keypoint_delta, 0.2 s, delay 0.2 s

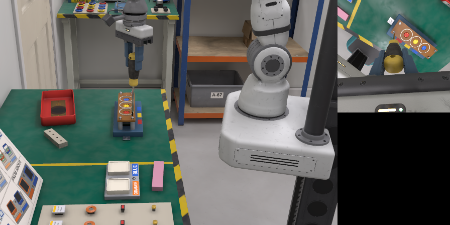R -86 455 1210, -1 100 0, -71 0 70, 31. Base. Camera 691, 2 45 89, 100 -4 0

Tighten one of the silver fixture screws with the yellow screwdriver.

R496500502484501538516501460 B500500500
